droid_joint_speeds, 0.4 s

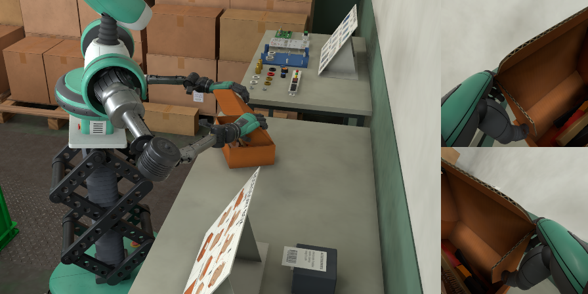R joints 43 66 -64 120 -34 -17 103, 521 -116 138, 55 43 -72, 64 34 69, 53, tips 13 12 124, 21 81 126, 4 80 125, -12 75 122, -27 77 109. L joints 11 45 -23 118 36 -16 12, 529 111 137, 56 -43 -71, -63 34 -70, 58, tips 15 -11 124, 21 -84 125, 4 -83 126, -12 -84 122, -28 -86 109. Torso joints 248. Base. Camera 8 -1671 993, 21 84 -49, 97 -24 2

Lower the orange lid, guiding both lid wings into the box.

[-0.01, 0.00, 0.01, 0.00, -0.01, 0.00, 0.00, 0.46, 0.000, 0.000, 0.000, 0.000, 0.000, 0.000, 0.000, 0.000, 0.000, 0.000, 0.000, 0.000, 0.000, 0.000, 0.000, -0.01, 0.00, 0.01, 0.01, 0.00, 0.00, 0.00, 0.39, 0.000, 0.003, 0.003, 0.003, 0.003, 0.000, 0.000, 0.000, 0.000, 0.000, 0.000, 0.000, 0.000, 0.000, 0.000, 0.000, 0.000, 0.000, 0.000]
